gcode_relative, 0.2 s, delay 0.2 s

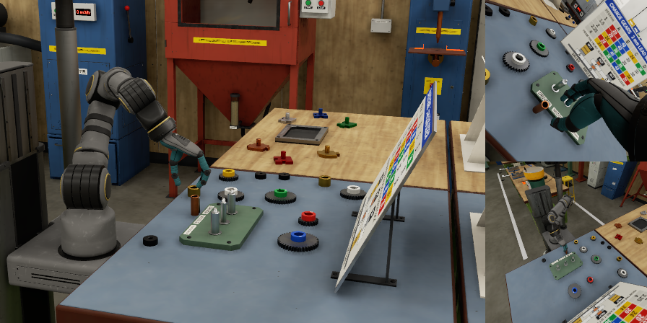R 335 -46 85, 1 0 -100, 99 11 1, 36, tips 13 15 105, 20 63 106, 5 64 105. Base. Camera 818 -1370 558, -25 92 -29, 96 27 1

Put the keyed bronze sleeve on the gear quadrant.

G91 G1 X1.3 Y3.9 Z-3.0
